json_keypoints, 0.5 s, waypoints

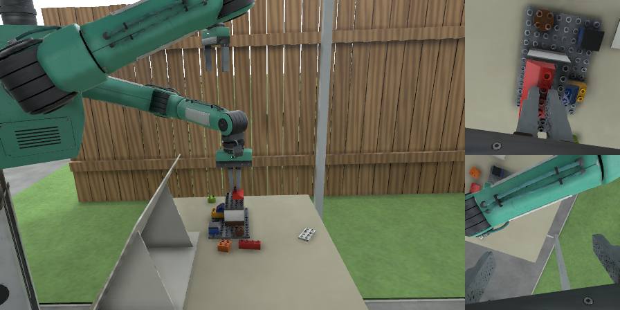R 579 5 504, 0 0 -100, 0 100 0, 110. L 553 -136 135, 0 -1 -100, -85 53 0, 9. Base. Camera 95 -943 521, 47 84 -29, 87 -50 -4
{"right": {"points": [579.0, 4.9, 623.7, 578.7, -60.1, 503.7, 578.8, 69.9, 503.7]}, "left": {"points": [552.9, -135.6, 254.9, 540.5, -128.6, 134.9, 564.8, -143.8, 134.9]}, "base": [0.0, 0.0, 0.000]}

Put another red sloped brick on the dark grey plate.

{"right": {"points": [578.9, 4.9, 623.7, 578.7, -60.3, 503.8, 578.8, 69.7, 503.6]}, "left": {"points": [557.1, -134.3, 241.7, 548.3, -129.7, 121.7, 565.3, -140.1, 121.7]}}
